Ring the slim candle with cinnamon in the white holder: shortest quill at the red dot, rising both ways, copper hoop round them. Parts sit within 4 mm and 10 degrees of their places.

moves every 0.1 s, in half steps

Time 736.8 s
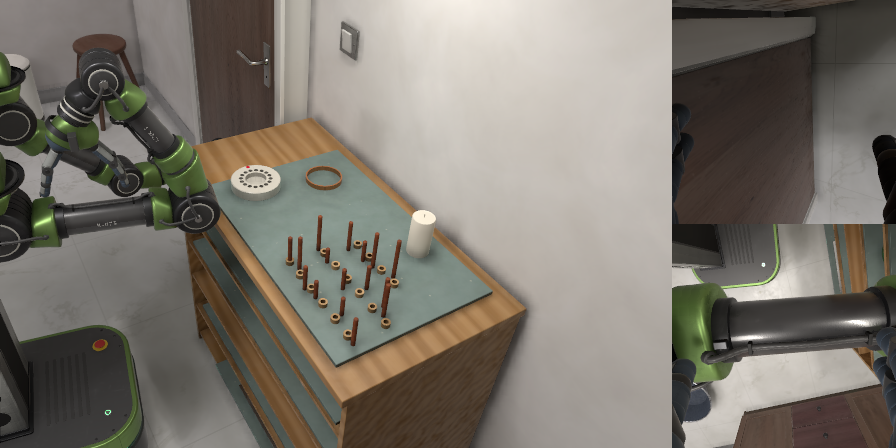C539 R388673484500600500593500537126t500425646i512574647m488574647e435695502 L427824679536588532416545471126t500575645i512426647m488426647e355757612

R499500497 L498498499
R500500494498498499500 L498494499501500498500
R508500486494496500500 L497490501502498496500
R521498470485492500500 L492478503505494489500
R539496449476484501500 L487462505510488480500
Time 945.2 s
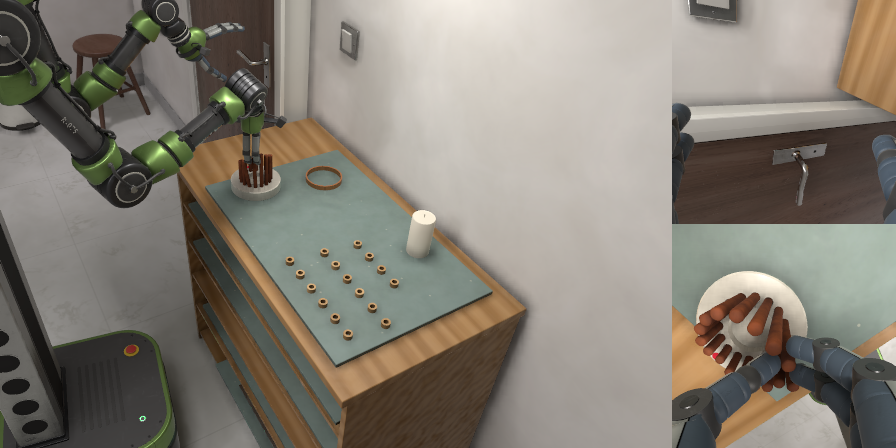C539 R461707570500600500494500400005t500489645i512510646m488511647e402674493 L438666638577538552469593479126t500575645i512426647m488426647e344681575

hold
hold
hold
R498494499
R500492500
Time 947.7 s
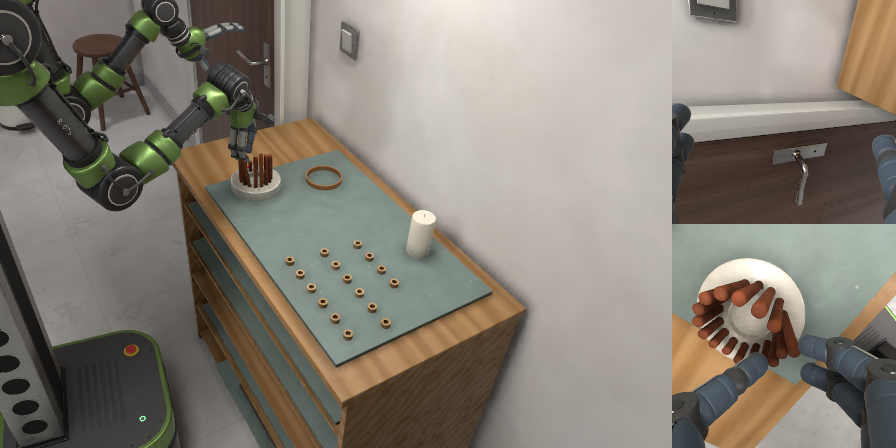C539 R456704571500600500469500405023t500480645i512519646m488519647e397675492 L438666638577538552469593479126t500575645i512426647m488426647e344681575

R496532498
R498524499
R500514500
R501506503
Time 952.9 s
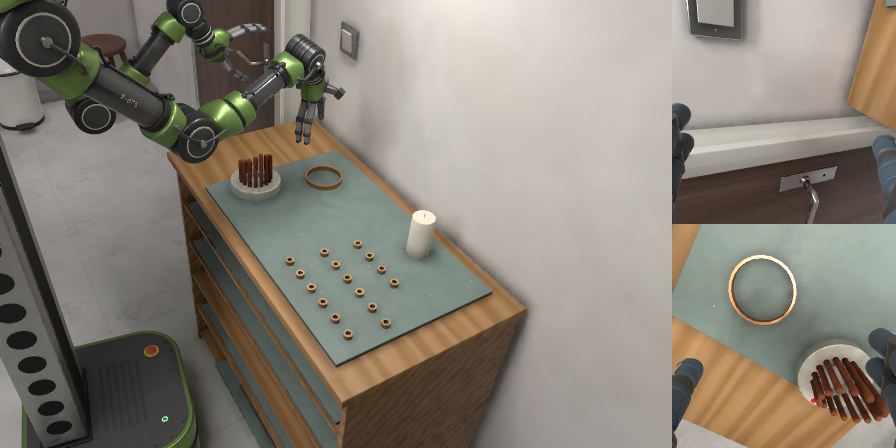C539 R499693588500600500467500406120t500431645i512568647m488568647e435657511 L455666638577538552469593478126t500575645i512426647m488426647e360681575

hold
hold
hold
hold
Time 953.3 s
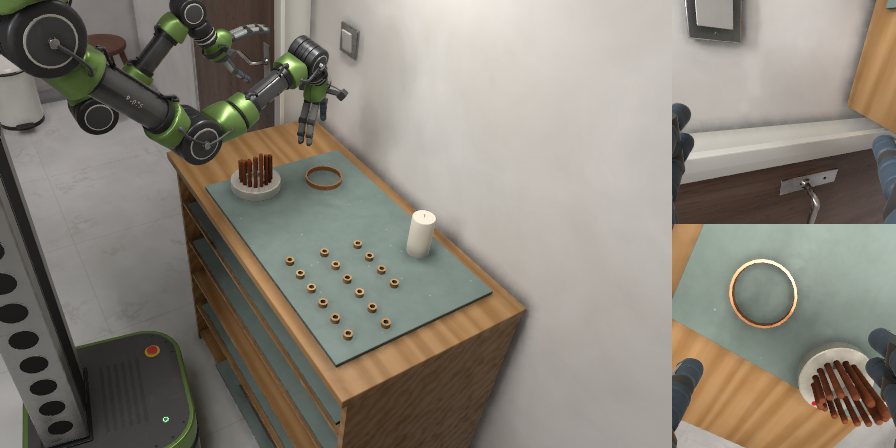C539 R500693588500600500467500406120t500431645i512568647m488568647e435657511 L455666638577538552469593479126t500575645i512426647m488426647e361681575

hold
hold
hold
R499500497
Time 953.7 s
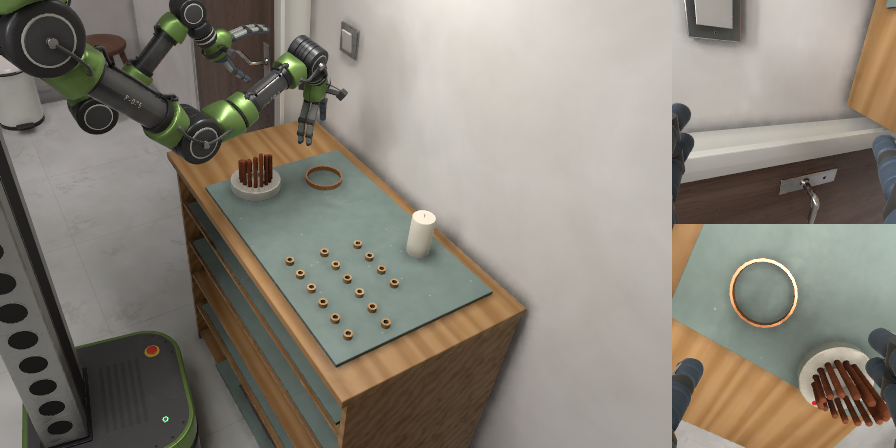C539 R500693588500600500467500406120t500431645i512568647m488568647e435657511 L455666638577538552469593479126t500575645i512426647m488426647e361681575

R497508497e502510501 L497508497e502510501
R495524496e502526501 L495524496e502526501
R497540497e502540501 L497540497e502542501
R499546497e504548502 L499546497e504550502
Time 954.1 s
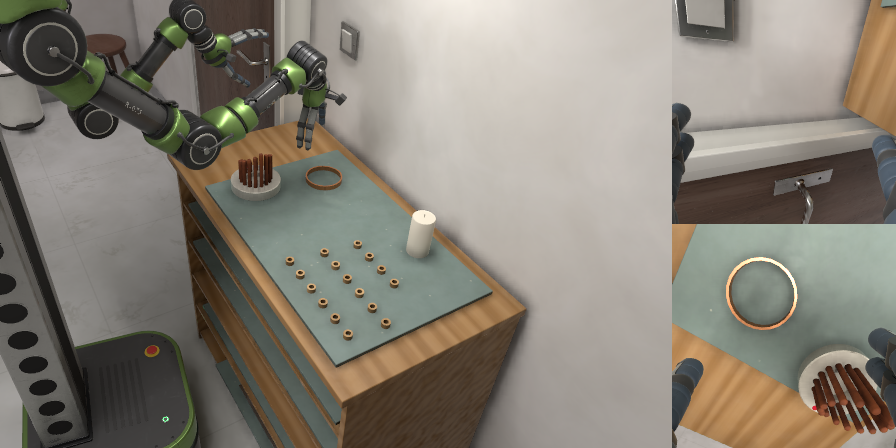C539 R499697588500600500467500406120t500431645i512568647m488568647e435660511 L455670638577538552469593479126t500575645i512426647m488426647e360684574

R501540498e504540502 L501540498e504544502
R501524498 L499524497
hold
L497502497
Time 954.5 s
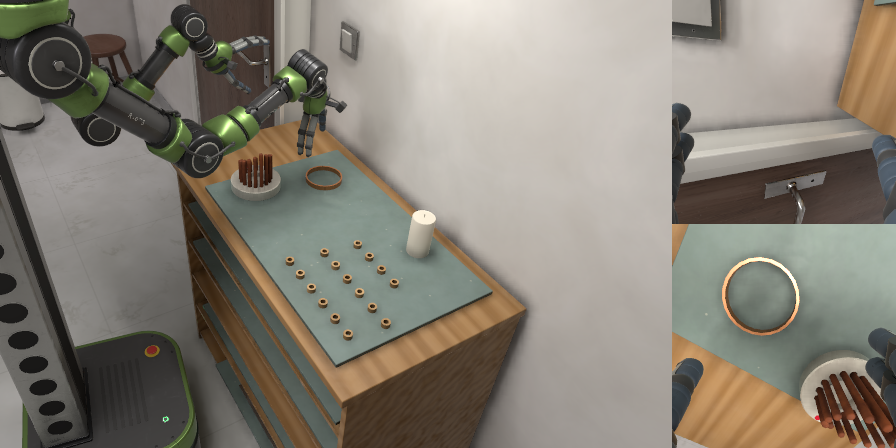C539 R500702588500600500467500406120t500431645i512568647m488568647e435666511 L455675638577538552469593479126t500575645i512426647m488426647e361690575

hold
hold
hold
hold
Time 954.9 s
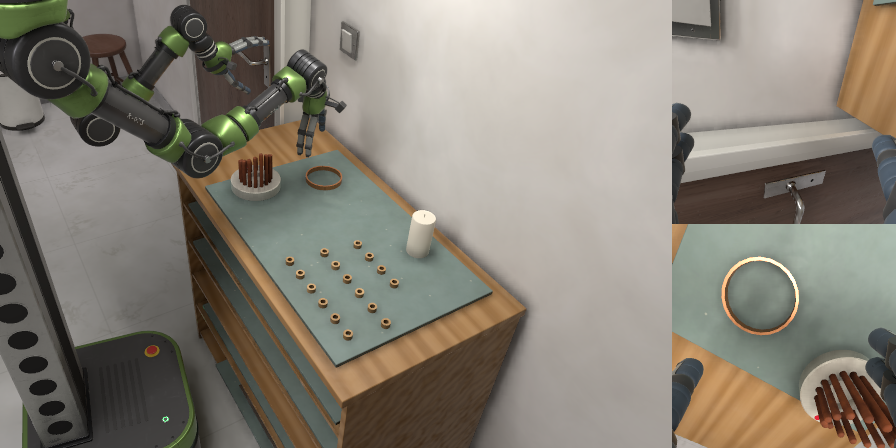C539 R500702588500600500467500406120t500431645i512568647m488568647e435666511 L455675638577538552469593479126t500575645i512426647m488426647e361690575

R502506501500498500500
R506516502500494500500
R516540509500484500500
R528564516501472498500
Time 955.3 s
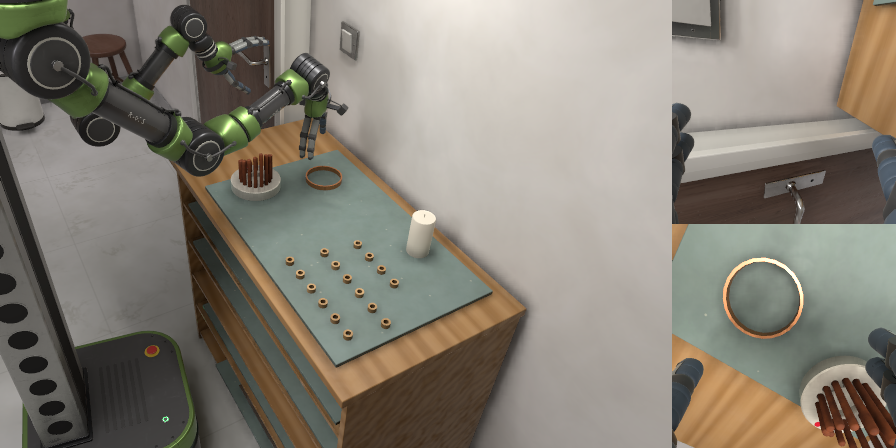C539 R501704589500600500470500405120t500431645i512568647m488568647e436665511 L455675638577538552469593479126t500575645i512426647m488426647e361690575

R537588520501466498500
R538602523501464498500
R530604517502472501500
R518594510502480501500
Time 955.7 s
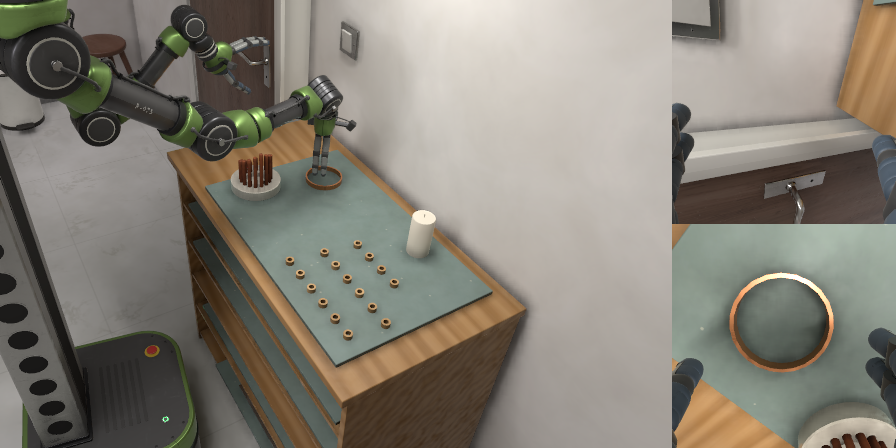C539 R507719593500600499488499401120t500431645i512568647m488568647e443657515 L455675638577538552469593479126t500575645i512426647m488426647e361690575

R508568501
R501542498
hold
R499506497501500498500
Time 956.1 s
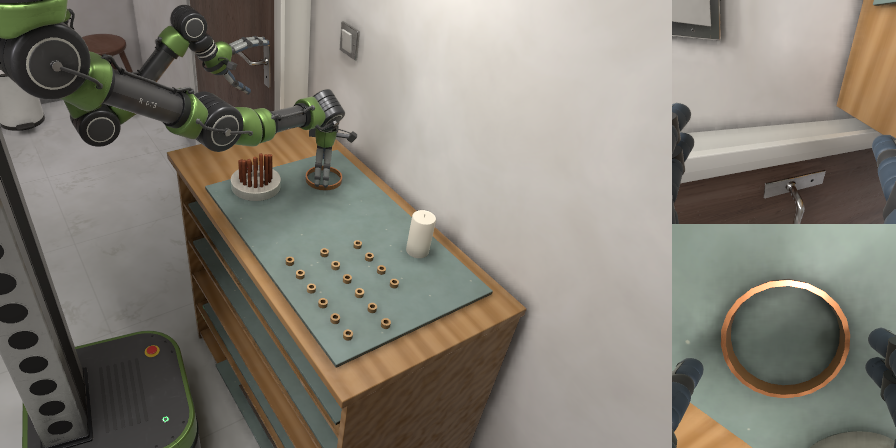C539 R508729593499600500493500400120t500431645i512568647m488568647e446653517 L455675638577538552469593479126t500575645i512426647m488426647e361690574

R499500497
hold
hold
hold
R497502497t500503500i500497500m500497500
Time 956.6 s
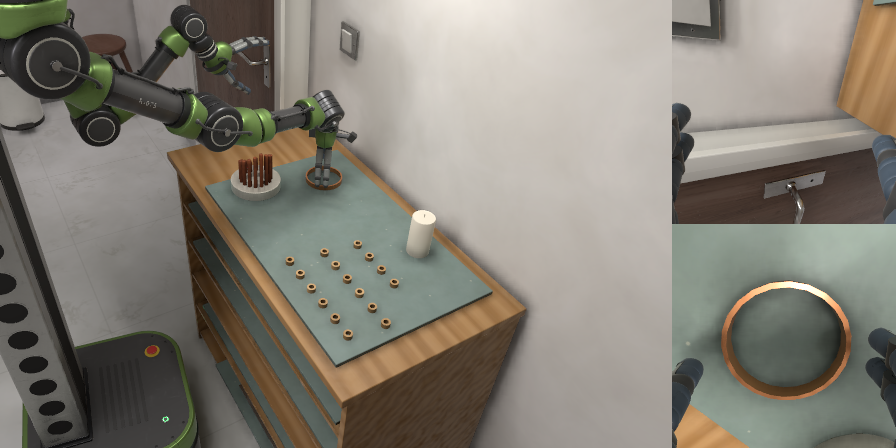C539 R508729593500600500493500400120t500431645i512568647m488568647e446653517 L455675638577538552469593479126t500575645i512426647m488426647e361690574

R499506497t500504501i500497501m500497501
R500516496t500502500i500498500m500498500
R502524496t500503501i500497501m500498501
R500526496t500499500i500501500m500501500
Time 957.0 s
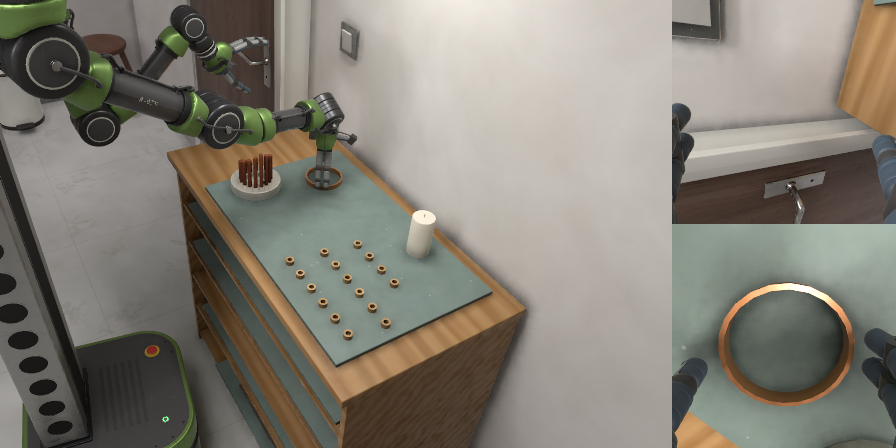C539 R508731593500600500493500400114t500434646i512565647m488565647e447651518 L455675638577538552469593479126t500575645i512426647m488426647e361690574

R500520496t500500499i500500499m500500499
Rt500499499i500501499m500500499
hold
hold
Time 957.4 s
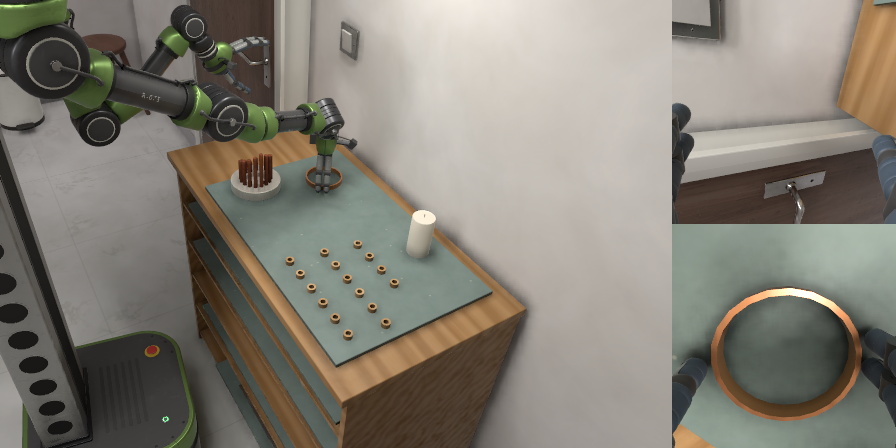C539 R509734593500600500493500400114t500434645i512565646m488565646e448648519 L455675638577538552469593479126t500575645i512426647m488426647e361690574

Rt500505500i500495500m500496500
Rt500506500i500494500m500494500
Ri500494500
Rt500505500i500494500m500494500
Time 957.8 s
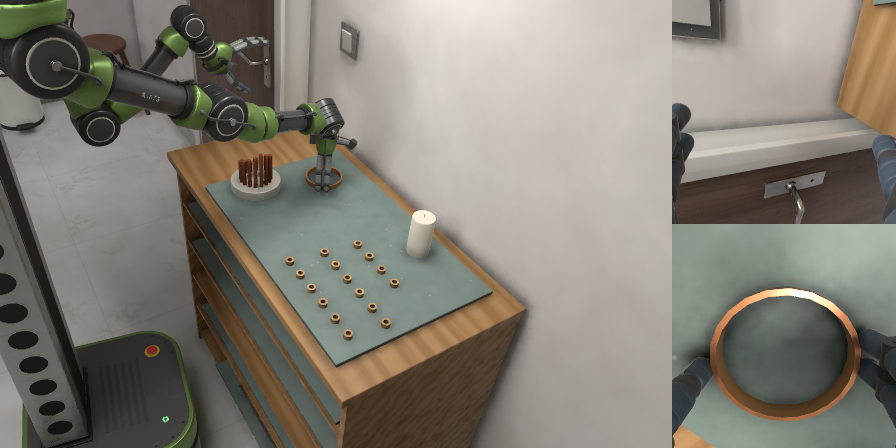C539 R509734593500600500493500400103t500440645i512560646m488560646e448648519 L455675638577538552469593479126t500575645i512426647m488426647e361690574

Rt500505500i500494500m500494500
Rt500501500i500499500m500499500
Rt500505501i500497501m500497501
Rt500509501i500494501m500494501
Rt500512501i500491501m500491501
Ri500491501m500491501
Rt500512501i500489501m500490501
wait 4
R495496496
hold
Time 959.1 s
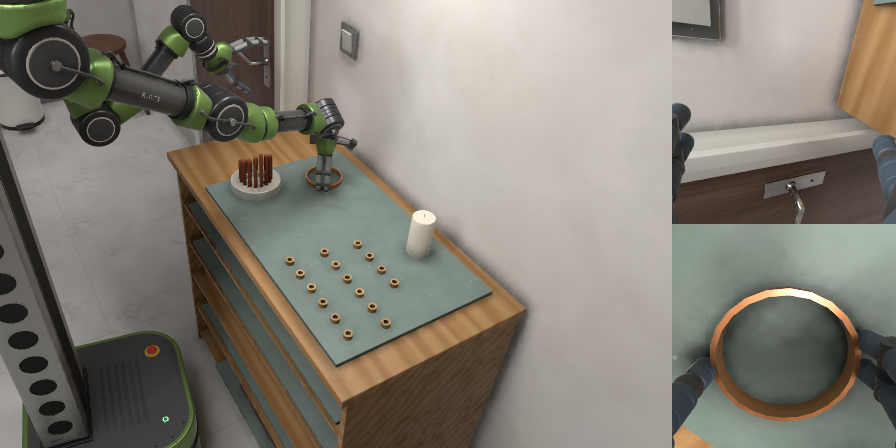C539 R509734593500600500493500400099t500442645i512558646m488558646e448648519 L455675638577538552469593479126t500575645i512426647m488426647e361690574

hold
hold
hold
R495490496500498500500
R495480496500492500500
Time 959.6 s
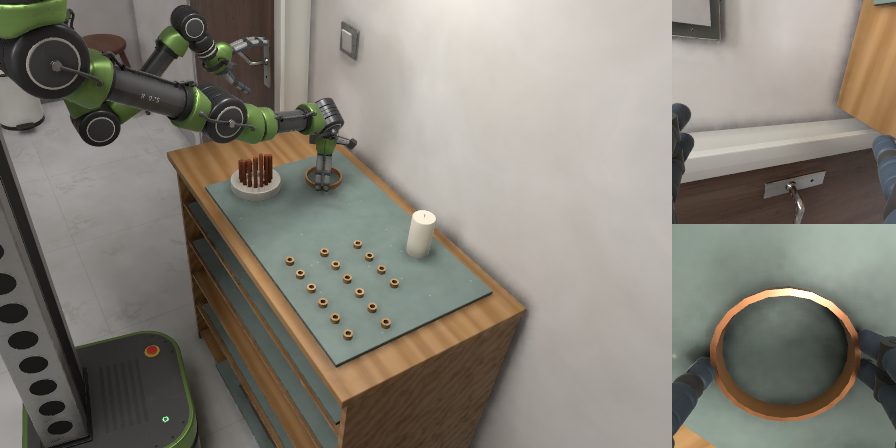C539 R508734593500600500493500400099t500442645i512558646m488558646e448649519 L455675638577538552469593479126t500575645i512426647m488426647e361690574

R492454494500482500500
R488428493500472500500
R484402491500462500500
R482388490500456500500
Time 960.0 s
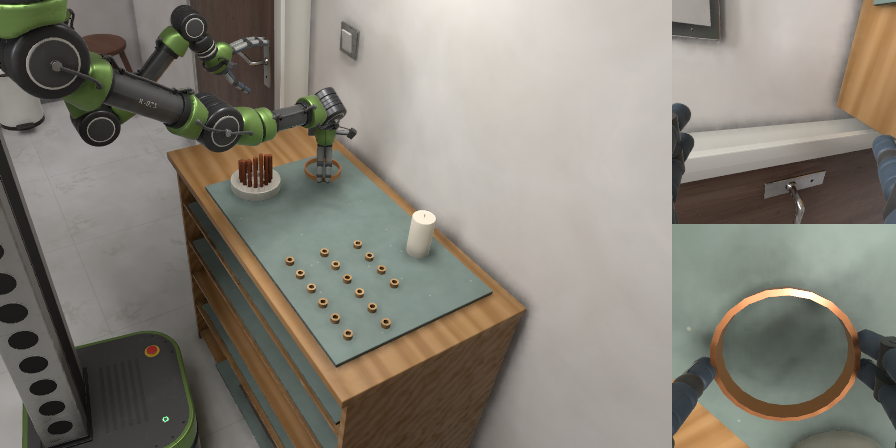C539 R507725593500600500506500400099t500442645i512558646m488558646e446653516 L455675638577538552469593479126t500575645i512426647m488426647e361690574

R482378492500452500500
R482378492500450500500
R482388492500448500500
R483404493499448502500
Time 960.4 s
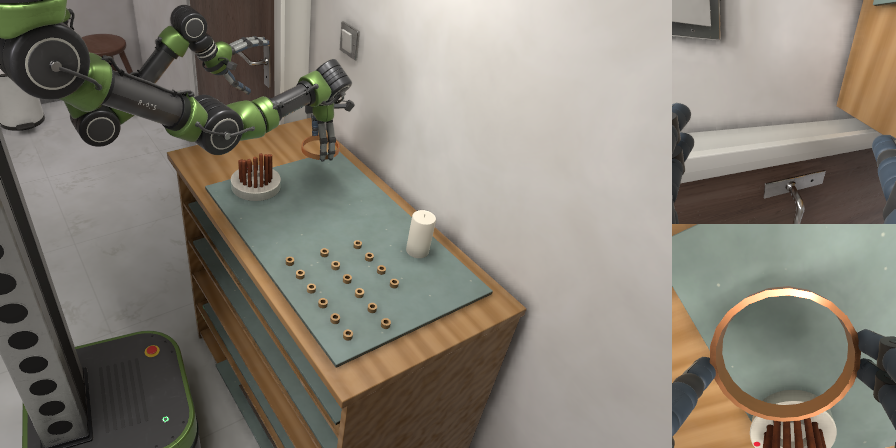C539 R504706592501600500532500405099t500442645i512558646m488558646e446653516 L455675638577538552469593479126t500575645i512426647m488426647e361690574

R483432493499448502500
R483456493499450502500
R482478492499450502500
R482488492500450500500
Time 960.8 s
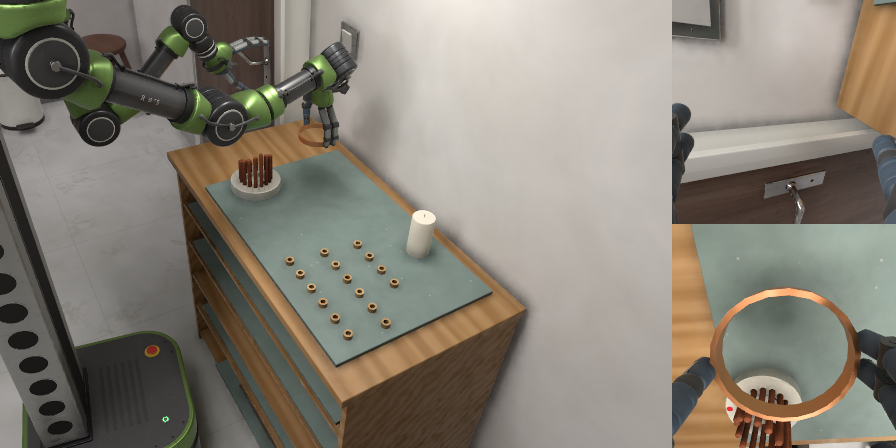C539 R502698591500600500557500418099t500442645i512558646m488558646e448649518 L455675638577538552469593479126t500575645i512426647m488426647e361690574

R482494492500450500500
R482498492500450500500
R483498493500450500500
R482498492499450502500
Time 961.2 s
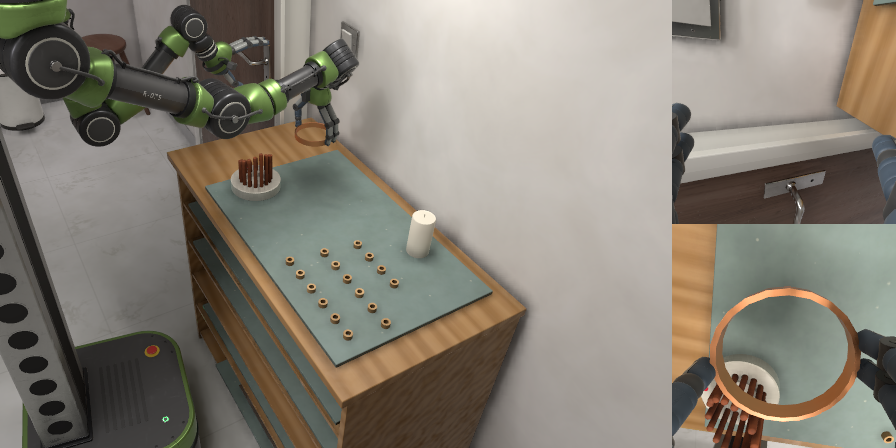C539 R499697590500600500578500437099t500442645i512558646m488558646e450646520 L455675638577538552469593479126t500575645i512426647m488426647e361690574

R482498492499450502500
R482498492500450500500
R482498492503452499500
R482496492507458494500
